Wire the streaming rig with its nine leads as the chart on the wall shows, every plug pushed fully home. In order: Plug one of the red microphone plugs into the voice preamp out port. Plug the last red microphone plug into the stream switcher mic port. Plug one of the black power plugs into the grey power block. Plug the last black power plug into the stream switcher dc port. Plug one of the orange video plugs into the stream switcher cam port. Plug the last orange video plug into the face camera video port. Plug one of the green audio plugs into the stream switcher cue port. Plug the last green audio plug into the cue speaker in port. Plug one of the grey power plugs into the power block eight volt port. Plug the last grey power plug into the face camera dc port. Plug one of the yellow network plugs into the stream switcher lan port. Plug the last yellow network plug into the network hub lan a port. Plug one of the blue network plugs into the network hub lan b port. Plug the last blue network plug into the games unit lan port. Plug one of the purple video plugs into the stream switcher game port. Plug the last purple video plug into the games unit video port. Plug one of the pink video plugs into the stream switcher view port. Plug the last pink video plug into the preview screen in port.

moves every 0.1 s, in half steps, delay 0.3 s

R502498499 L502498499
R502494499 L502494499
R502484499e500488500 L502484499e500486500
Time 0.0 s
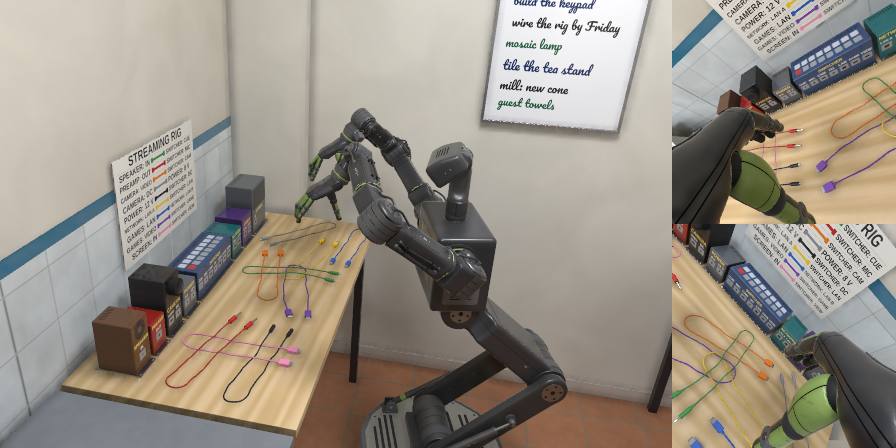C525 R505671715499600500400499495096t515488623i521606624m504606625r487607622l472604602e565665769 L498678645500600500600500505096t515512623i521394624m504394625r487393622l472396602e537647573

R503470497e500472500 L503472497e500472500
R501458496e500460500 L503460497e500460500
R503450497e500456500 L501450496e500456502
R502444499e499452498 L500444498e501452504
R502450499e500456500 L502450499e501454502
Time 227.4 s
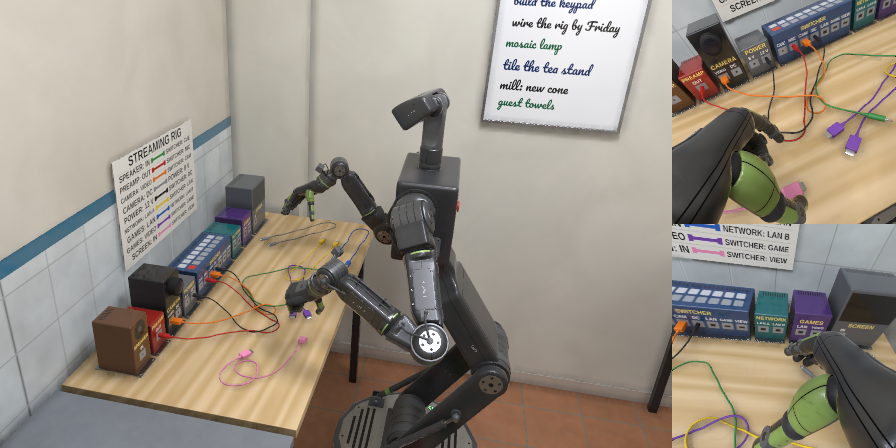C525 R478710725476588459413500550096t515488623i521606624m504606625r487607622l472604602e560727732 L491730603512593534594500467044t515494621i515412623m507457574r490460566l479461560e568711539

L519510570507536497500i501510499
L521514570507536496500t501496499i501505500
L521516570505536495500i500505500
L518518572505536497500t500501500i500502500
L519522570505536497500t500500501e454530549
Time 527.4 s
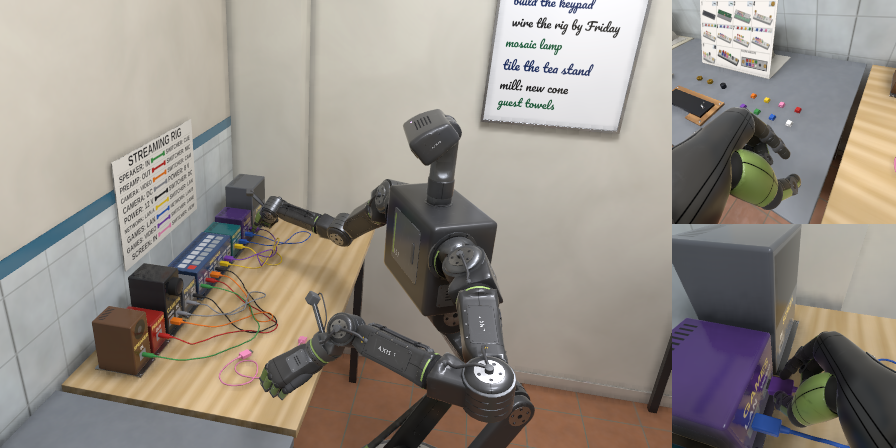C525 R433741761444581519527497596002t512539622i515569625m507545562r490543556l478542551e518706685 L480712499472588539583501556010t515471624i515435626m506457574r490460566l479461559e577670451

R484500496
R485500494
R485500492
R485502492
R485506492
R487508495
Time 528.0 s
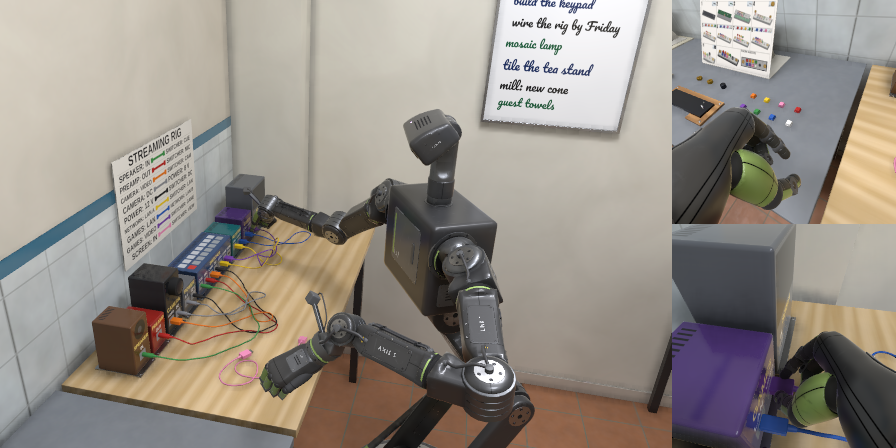C525 R432741760445582519533500594002t511540622i514569625m507545562r490543556l478542551e514704684 L480712499472588539583501556010t515471624i515435626m506457574r490460566l479461559e577671451

R486508497t509524489
R485504501
R487502501
R485500501t507526488
R486500499
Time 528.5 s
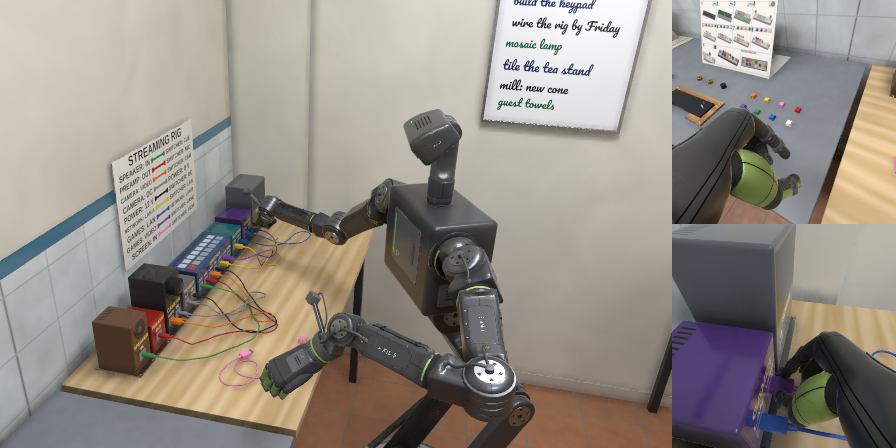C525 R432742760445581519533500595002t512541622i514570625m507545562r490543556l478542551e514705684 L480712499472588539583501556010t515471624i515435626m506457574r490460566l479461559e577670451

R486500497
R487502495
R489502495501496502500
R492502498502494500500
R494502499502492500500
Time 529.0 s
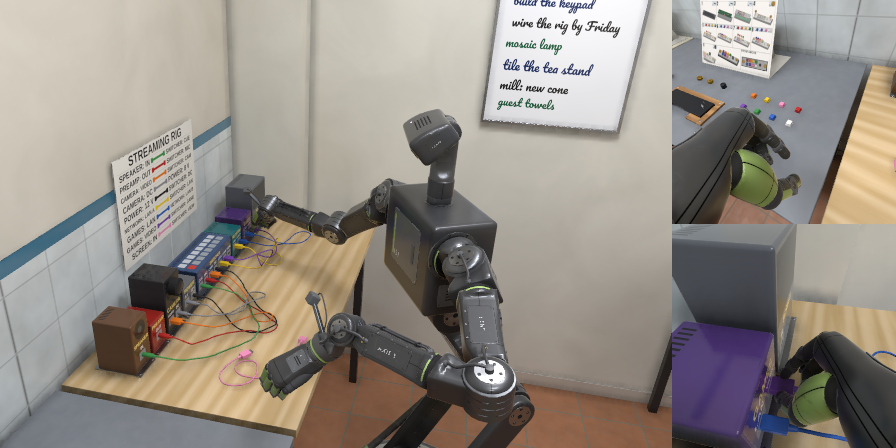C525 R432741760445582519533500595002t511540622i514569625m507545562r490543556l478542551e514704684 L480712499472588539583501556010t515471624i515435626m506457574r490460566l479461559e577671451

R496502501504492501500
R496502501502494500500
hold
hold
Rt505521491i504476492
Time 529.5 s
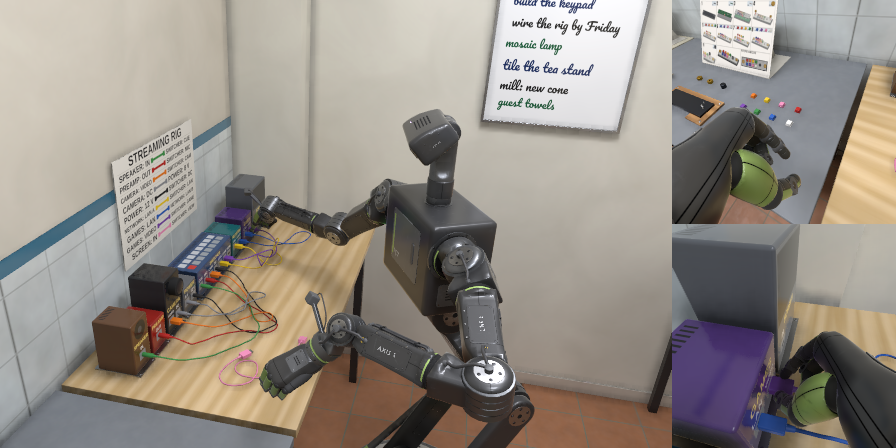C525 R432741760445581519529498596002t512540622i514569625m507545562r490543556l478542551e516706685 L479712499472588539583501556010t515471624i515435626m506457574r490460566l479461559e577671451

Rt501507497i501492498
Rt500499500i500501500
R494502499t500497500i500503500
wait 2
R504494499
R509478498
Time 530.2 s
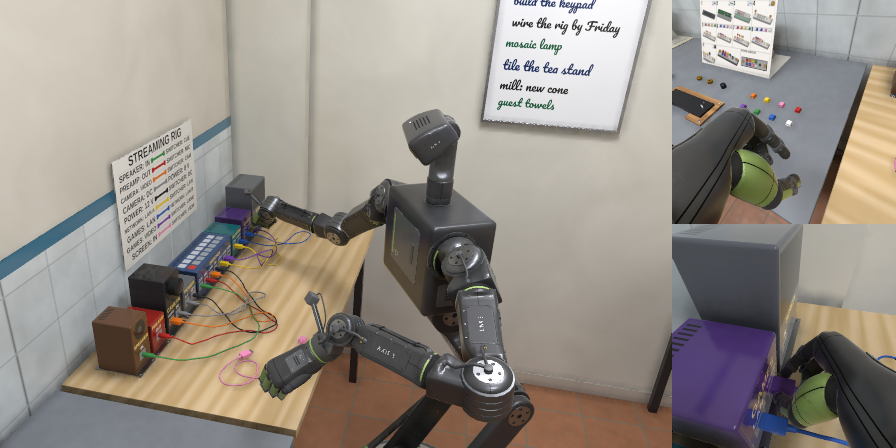C525 R432742760444581518528498596006t511538623i514572625m507545562r490543556l478542551e516705685 L479712499472588539583501556010t515471624i515435626m506457574r490460566l479461559e577671451

R514462493500498500500
R523454479500488500500t500498500m500500501
R531460462500476500500t502492501i501497500m500499505r500497503l500499501
R538472449500468500500t503491501i501495500m500498507r500498506l501498505e579530512
R540484442499462498500m500498508r500499504l500499504
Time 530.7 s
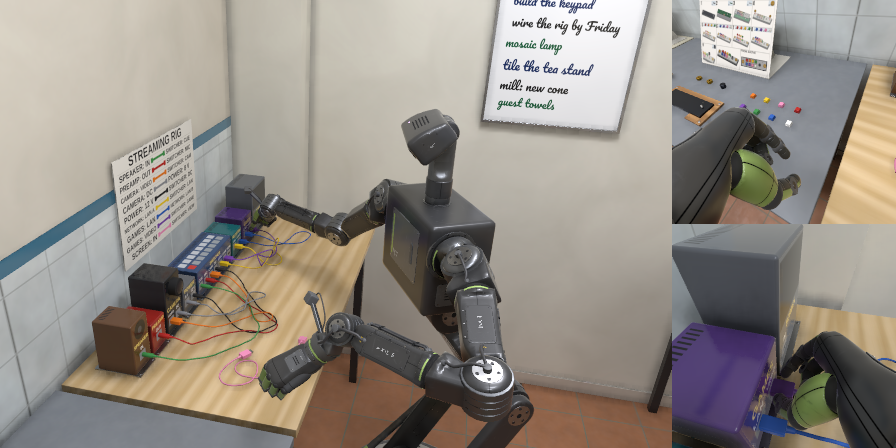C525 R433738760444581518527498596007t512536623i514573625m507545562r490543556l478542551e517706685 L479712499472588539583501556010t515471624i515435626m506457574r490460566l479461559e577670451

R541488440499460498500t502496501m499500506r500500507l501499506
R539490439498460500500t501498501
R537490439498460500500m500500502l501499504
R537490439500460500500m500500502r500500502l500500502
R537490439500460500500l500500501
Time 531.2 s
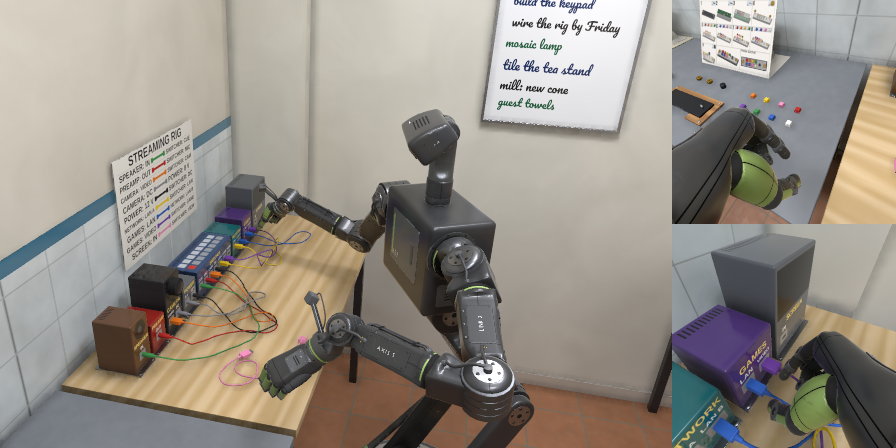C525 R442732746443582501499498600013t514527624i515568625m507543571r490541561l478540555e537713688 L479712499472588539583501556010t515471624i515435626m506457574r490460566l479461559e577671451

R537490439499460498500m500501501e563492511
R536490441499460498500e561486512
R536490441498460500500
R535492438498460500500
R535492438500460500500
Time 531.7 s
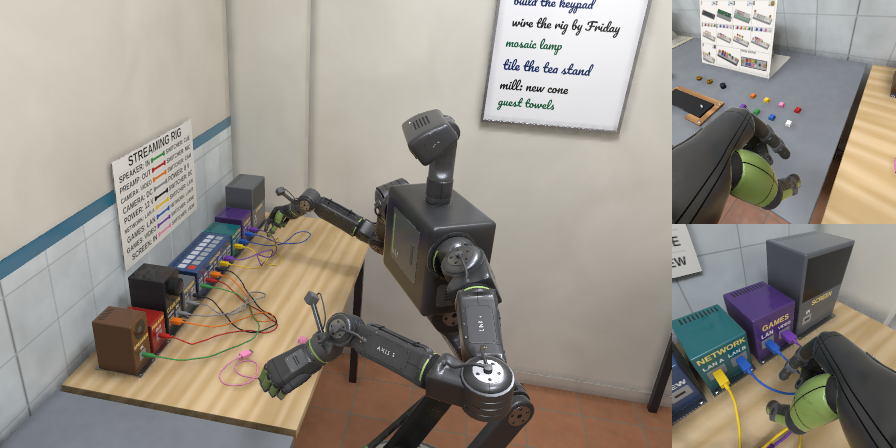C525 R451730730447583482464497593015t515526624i515568625m506543574r490540566l479539559e555715688 L479712499472588539583501556010t515471624i515435626m506457574r490460566l479461559e577671451

R535490438500460500500
R535490438500460500500
R533490438500460498500
R532490440499460498500
R533490438498460500500
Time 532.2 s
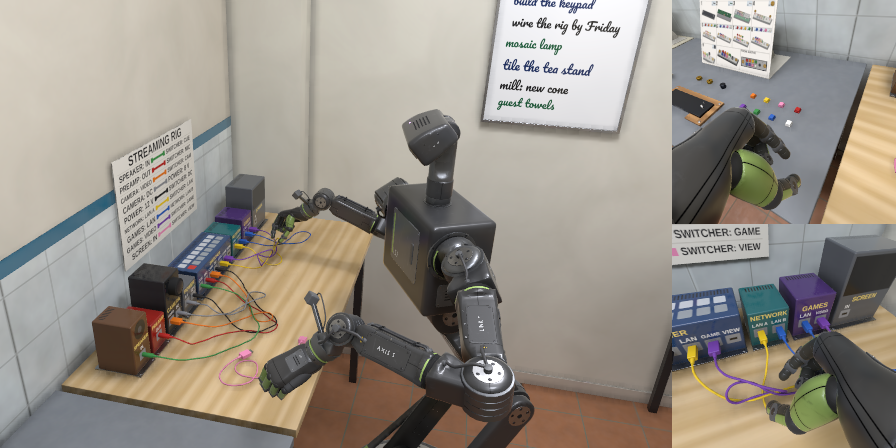C525 R461728713458583465433497574015t515526624i515568625m506543574r490540566l479539559e568711689 L479712499472588539583501556010t515471624i515435626m506457574r490460566l479461559e577671451

R533490438500460500500
R533492438500460498500
R533490438500460498500
R533490438500460500500
R533490438500462500500
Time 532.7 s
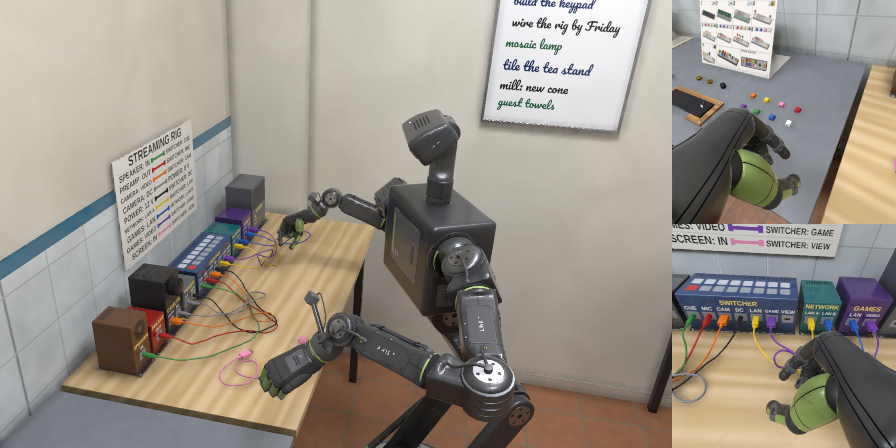C525 R471726696474584453411498545015t515526624i515568625m506543574r490540566l479539559e576708690 L479712499472588539583501556010t515471624i515435626m506457574r490460566l479461559e577671451

R533492436500462500500
R531492435500460500500
R531492435500460498500
R530490441500464498500
R519494463500478500500
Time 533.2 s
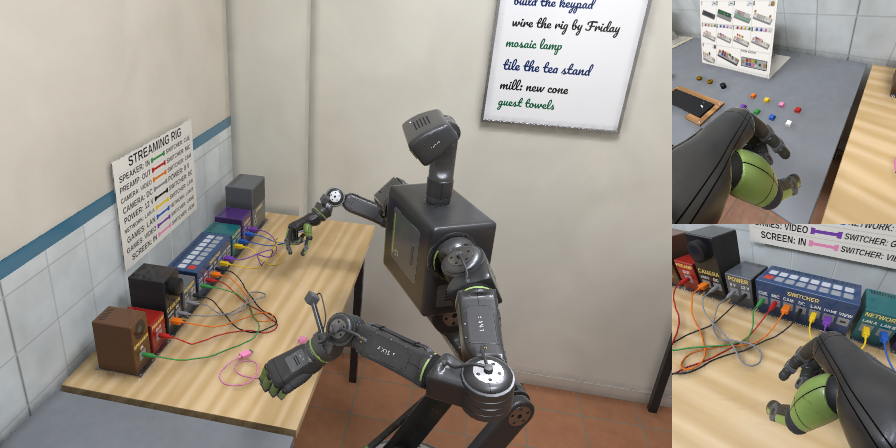C525 R480724679493585448401498511015t515526624i515568625m506543574r490540566l479539559e579705691 L479712499472588539583501556010t515471624i515435626m506457574r490460566l479461559e577671451

hold
R500498498498498500500
hold
hold
hold
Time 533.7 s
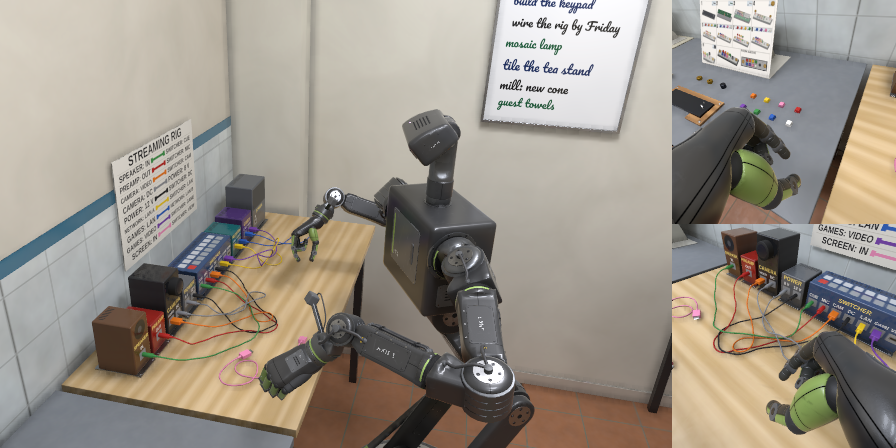C525 R486723667506586449401498486015t515526624i515568625m506543574r490540566l479539559e579704692 L479712499472588539583501556010t515471624i515435626m506457574r490460566l479461559e577671451

hold
R498500500
hold
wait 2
R506498475502484500500
R512498449502468500500
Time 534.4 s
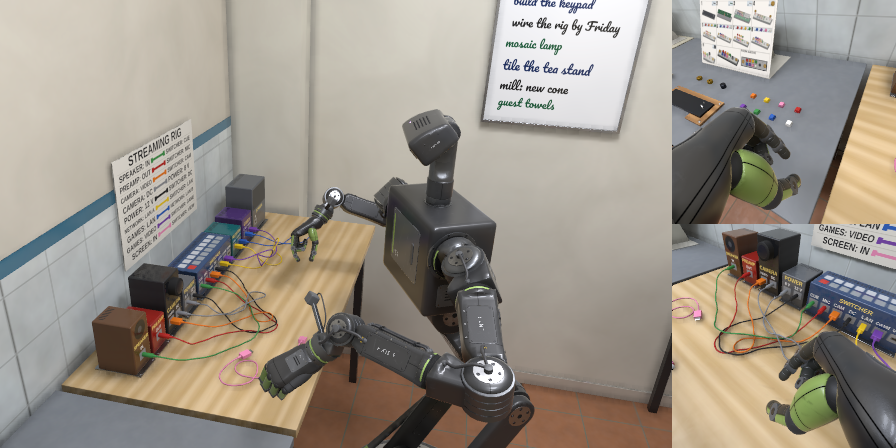C525 R486723667506585448401499486015t515526624i515568625m506543574r490540566l479539559e579704692 L479712499472588539583501556010t515471624i515435626m506457574r490460566l479461559e577671451

R510502441502460500500e470488522
R503506441500460500500
R497508444500462500500
R493508443500462500500
R493510443502462500500
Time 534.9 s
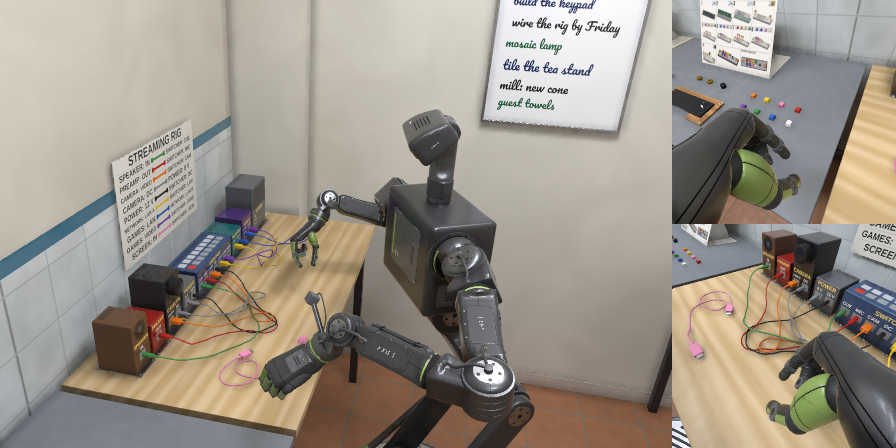C525 R488723657518586452407499464015t515526624i515568625m506543574r490540566l479539559e575703694 L479712499472588539583501556010t515471624i515435626m506457574r490460566l479461559e577671451

R493510443501462502500
R493510443500462502500
R493508441500460502500
R493508441500460500500
R495510443500462500500
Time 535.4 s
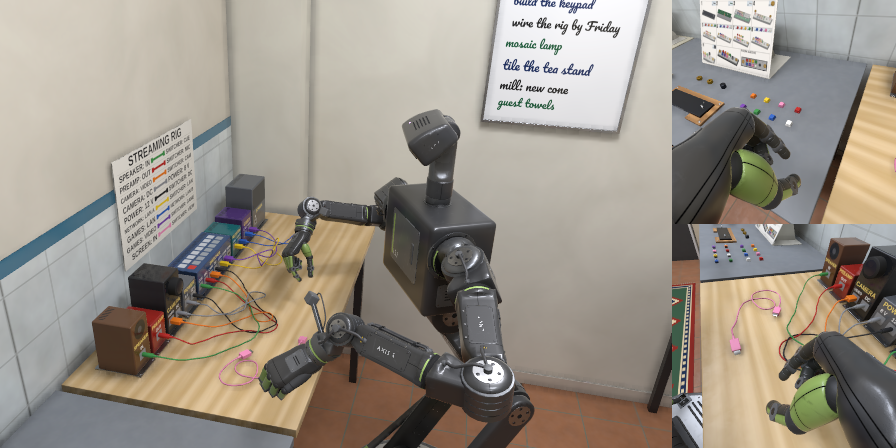C525 R487727642533587462426499433015t515526624i515568625m506543574r490540566l479539559e560701700 L479712499472588539583501556010t515471624i515435626m506457574r490460566l479461559e577671451

R495510443500462502500
R495510441499462504500
R495508441500462502500
R496508439500462502500
R495508441500462502500
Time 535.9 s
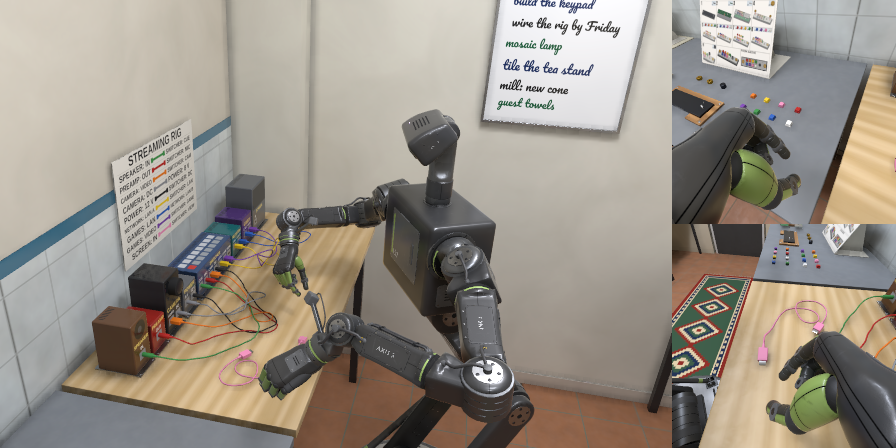C525 R485730627544587478455500411015t515526624i515568625m506543574r490540566l479539559e538698701 L479712499472588539583501556010t515471624i515435626m506457574r490460566l479461559e577671451

R497510442500462502500
R497510442500462502500
R498510440499462504500
R497508442499462504500
R497508442500462502500
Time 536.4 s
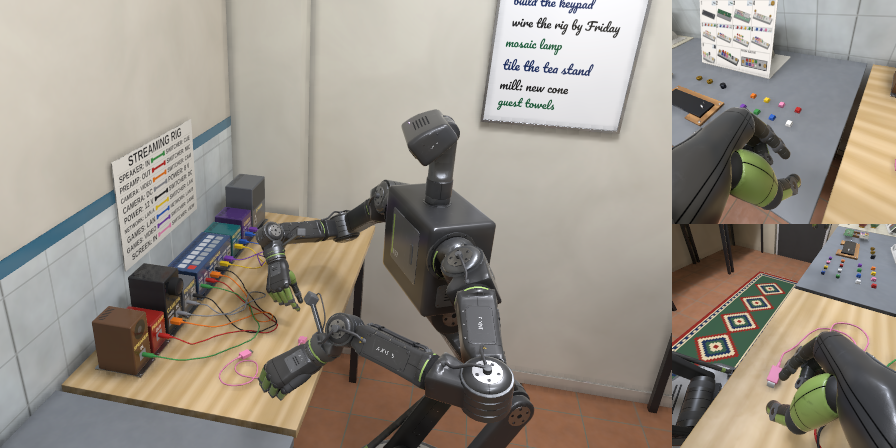C525 R484733612548587495489500401015t515526624i515568625m506543574r490540566l479539559e519705687 L479712499472588539583501556010t515471624i515435626m506457574r490460566l479461559e577671451

R497508442500462502500
R499510442500462502500e449498427
R499510444500460502500e448486432
R499510444500460502500e448478432
R499508442500462502500e448472432
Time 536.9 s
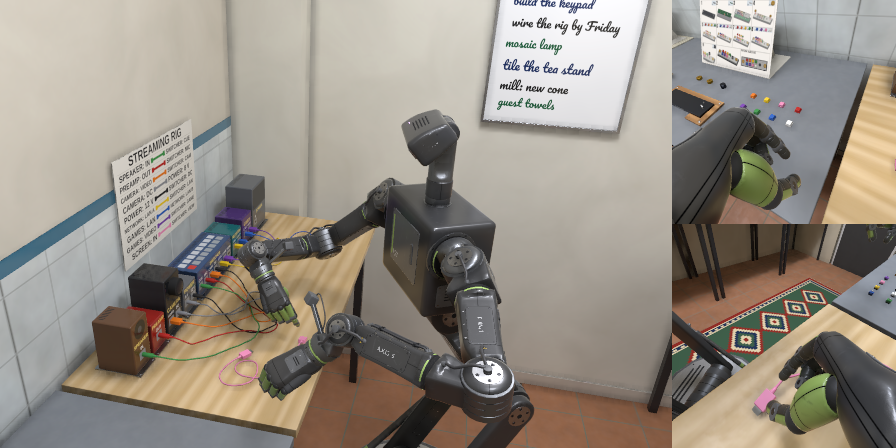C525 R483736596546588512525500403015t515526624i515568625m506543574r490540566l479539559e504710667 L479712499472588539583501556010t515471624i515435626m506457574r490460566l479461559e577671451

R499508444498462501500e452468431
R498508448498464501500e463474428
R498508454500468502500e471476430
R500506465500476502500e480478446
R501502478498484501500e486482464
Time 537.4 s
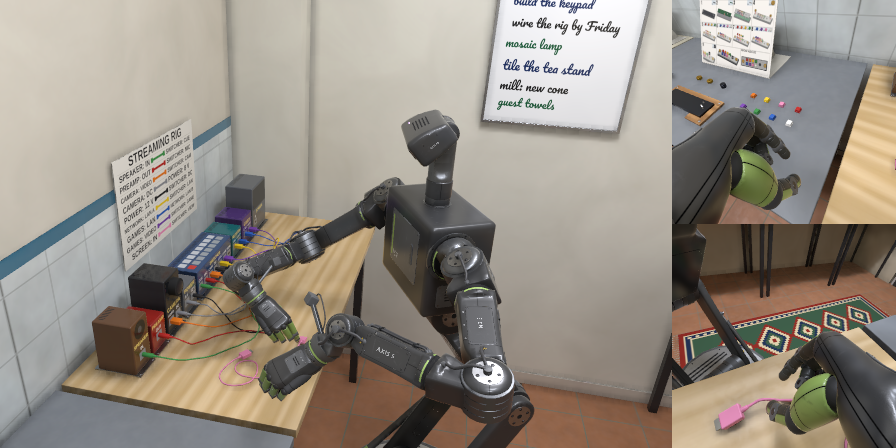C525 R482739581538589527558500418015t515526624i515568625m506543574r490540566l479539559e491704649 L479712499472588539583501556010t515471624i515435626m506457574r490460566l479461559e577671451

R502500490498492501500
hold
R501498502
R501498502500500500500
hold
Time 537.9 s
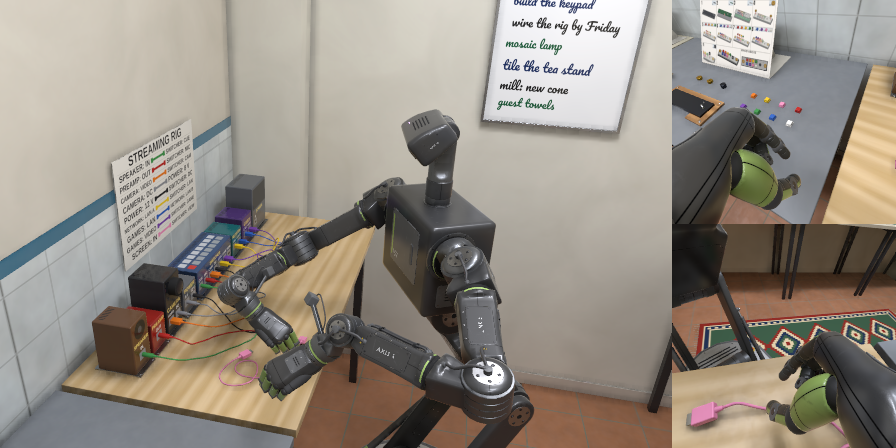C525 R481741574532589532571501429015t515526624i515568625m506543574r490540566l479539559e486699637 L479712499472588539583501556010t515471624i515435626m506457574r490460566l479461559e577670451

hold
Re491486504
Re482470508
Re480464508
R500498502e480464506
Re481464504
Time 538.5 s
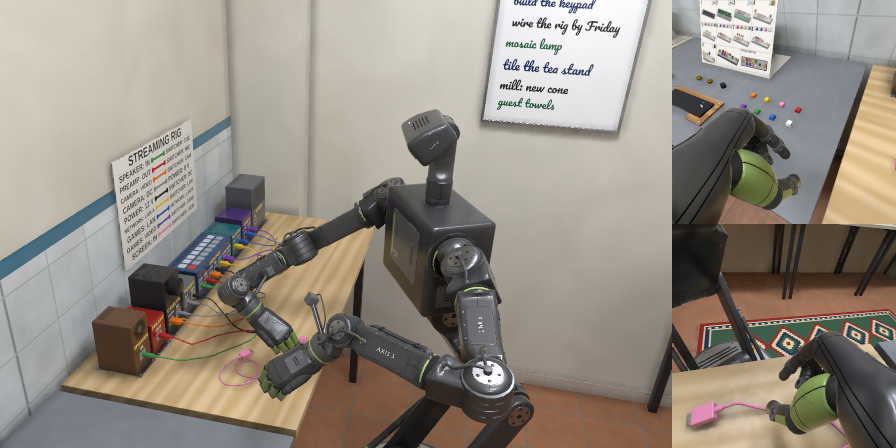C525 R481741574532589533571501429015t515526624i515568625m506543574r490540566l479539559e485698637 L479712499472588540583501556010t515471624i515435626m506457574r490460566l479461559e577671451

hold
hold
hold
B499498500
B496490501
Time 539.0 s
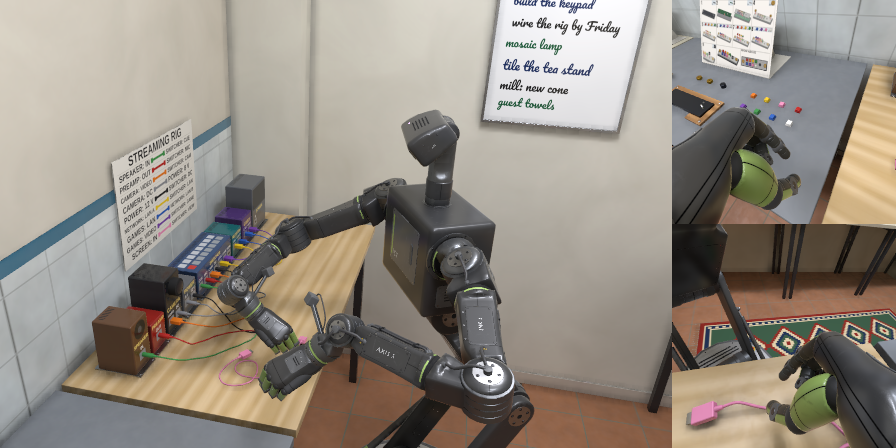C525 R481741574532589533571501429015t515526624i515568625m506543574r490540566l479539559e480690639 L479712499472588539583501556010t515471624i515435626m506457574r490460566l479461559e577671451

B490476504
B485463506
R503498515 B482456507
B483457506
B486467505
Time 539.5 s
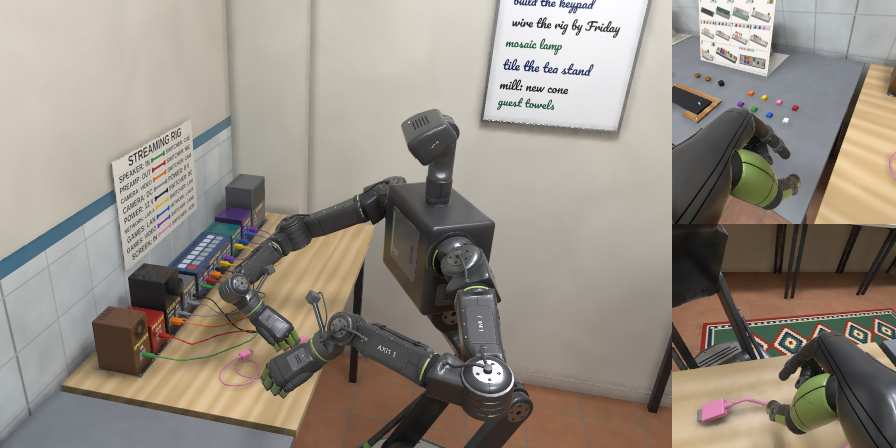C525 R482741579532589533571501430015t515526624i515568625m506543574r490540566l479539559e481690643 L480713503472587540582500557010t515471624i515435626m506457574r490460566l479461559e578671456

B493483502
hold
hold
hold
hold
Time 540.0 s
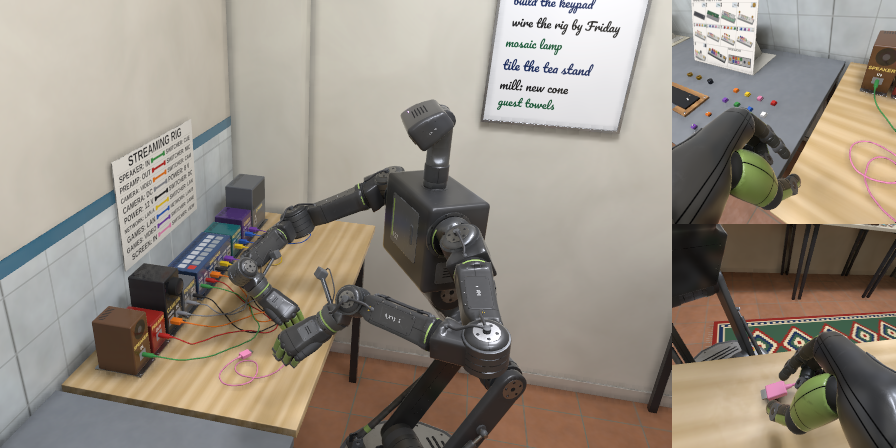C525 R484741599531589532572500431015t515526624i515568625m506543574r490540566l479539559e482690661 L484711523471588538581501558010t515471624i515435626m506457574r490460566l479461559e583671476

hold
hold
hold
hold
hold
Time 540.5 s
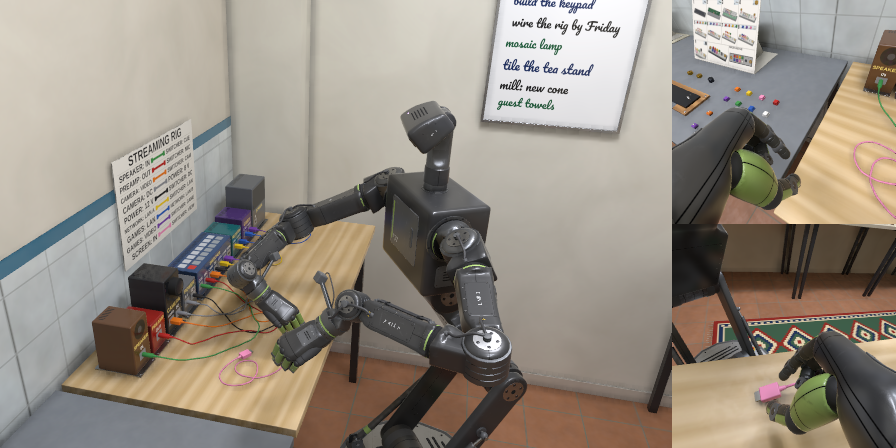C525 R484741597531589533572501431015t515526624i515568625m506543574r490540566l479539559e482690661 L483712521471588539581501558010t515471624i515435626m506457574r490460566l479461559e583671475

R504500501500494500500t500497500i499502501
R506502501500486500500
R506506499500478500500i500502500
R509508498498472500500
R511508496498468500500
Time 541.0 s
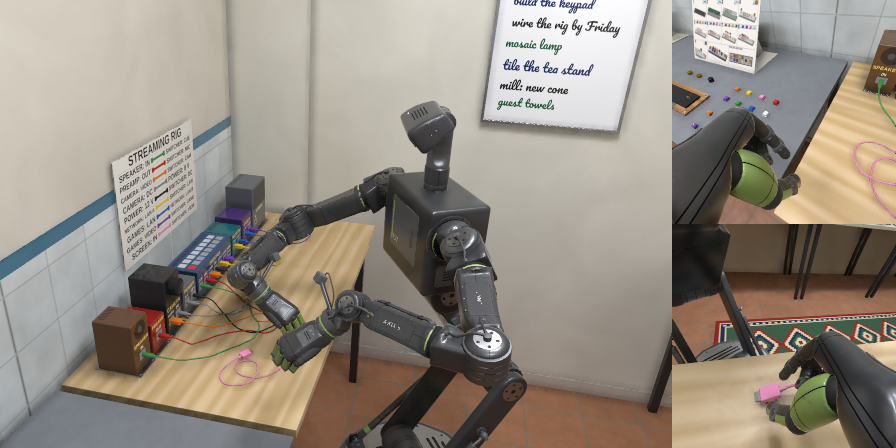C525 R484741596530589534574500433017t515525625i515569626m506543574r490540566l479539559e482690660 L483712521471588539581501558010t515471624i515435626m506457574r490460566l479461559e583671476

R511508496500466500500
R511510498500464500500
R511510498500464500500e500488457
R511510498500466500500e497480458
R509508498500468500500e501486461
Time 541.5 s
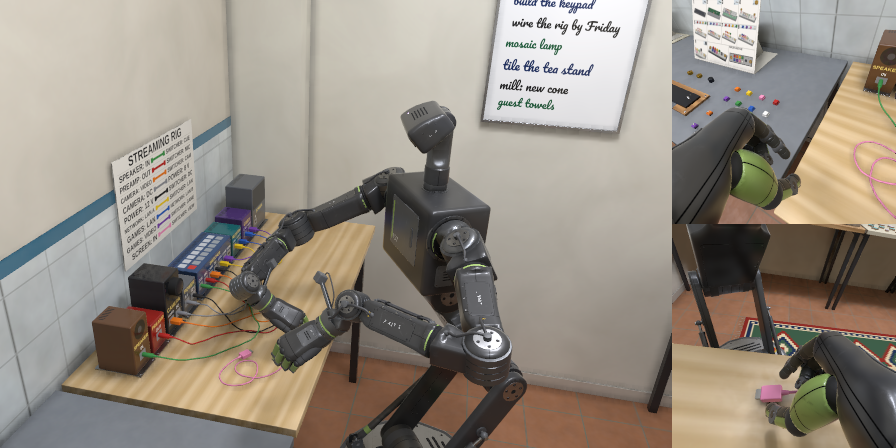C525 R486744595520589541590500456019t515523625i515570625m506544574r490540566l479539559e482690651 L483712521471588539581501558010t515471624i515435626m506457574r490460566l479461559e583671476

R509514498498474500500e507498471
R506520499500482500500
R505524503
R503524503
R501514502
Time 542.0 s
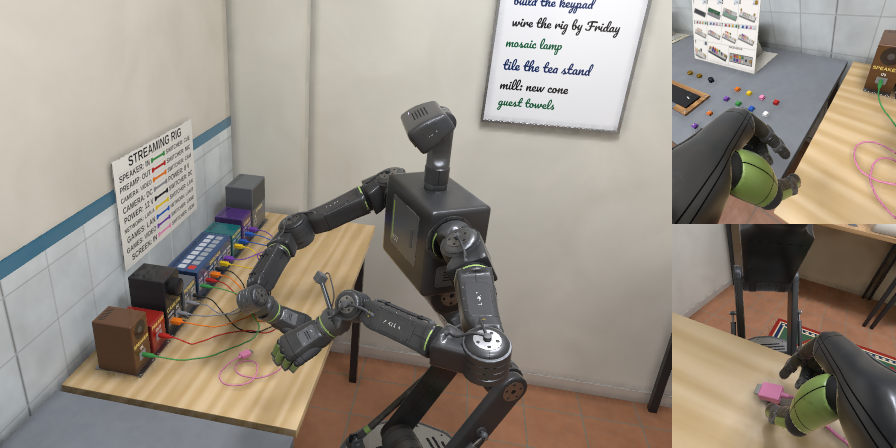C525 R488748594508589545599500483019t515523625i515571625m506544574r490540566l479539559e482688642 L483712521471588539581501558010t515471624i515435626m506457574r490460566l479461559e583671476

hold
hold
R501498502
hold
hold
R503498505
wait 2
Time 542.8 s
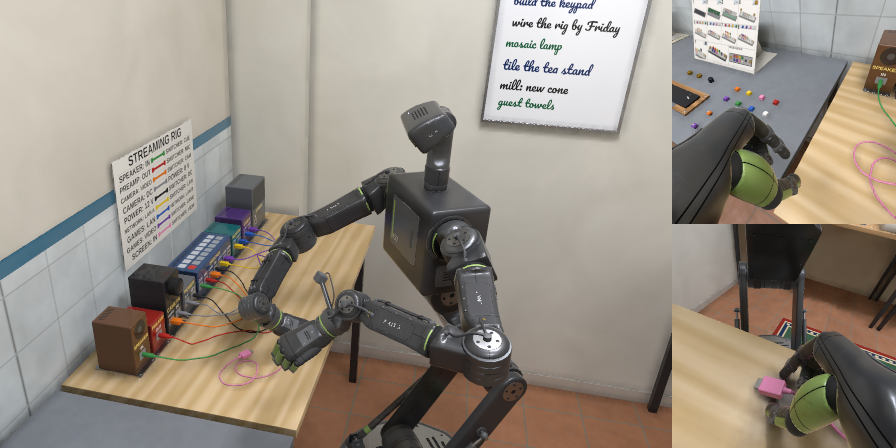C525 R488752595507589545599500485019t515523625i515571625m506544574r490540566l479539559e484690639 L483712521471588539581501558010t515471624i515435626m506457574r490460566l479461559e583671476

hold
R501502502
R501504502
hold
hold
R501504502
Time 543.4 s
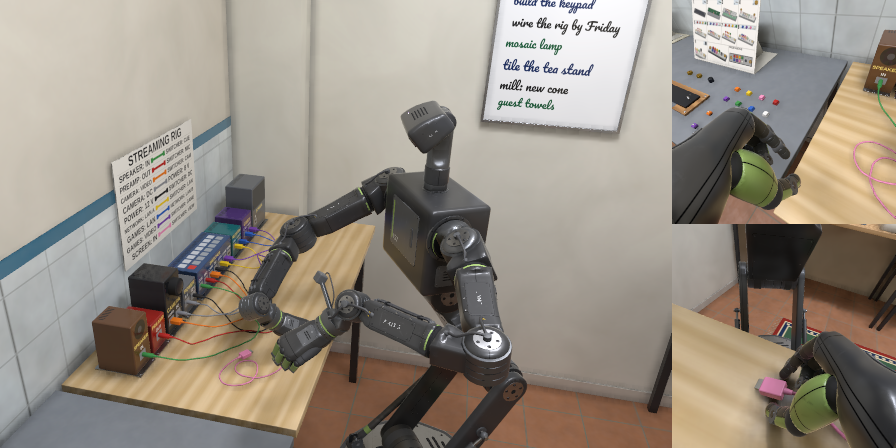C525 R488752595507589545599500485019t515523625i515571625m506544574r490540566l479539559e484690640 L483712521471588539581501558010t515471624i515435626m506457574r490460566l479461559e583671476

R500506502
hold
hold
Rt498499500
hold
R503504505t498504500i500496500
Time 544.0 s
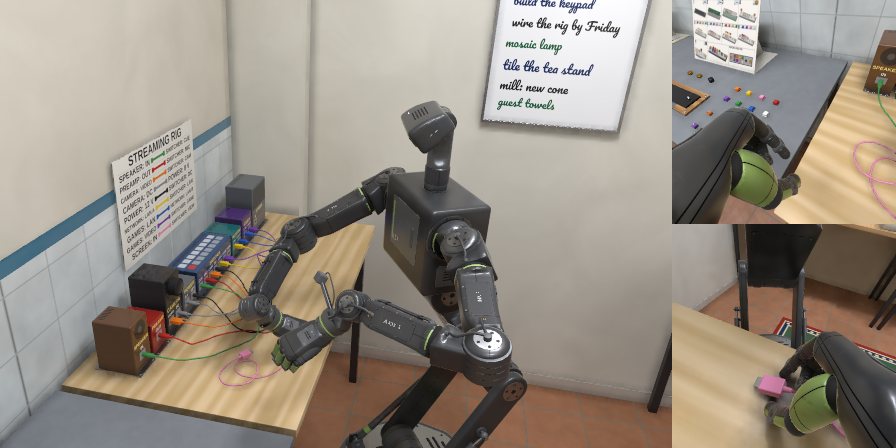C525 R488753594507589545599500485018t517524624i515571625m506544574r490540566l479539559e484690639 L484712521471588539581501558010t515471624i515435626m506457574r490460566l479461559e583671476

hold
R503502505i500496500
Rt499505500i500496500
Rt499505500i500496500
Rt499506500i500495500
Rt499507499i500495500
Rt498507499i500495500
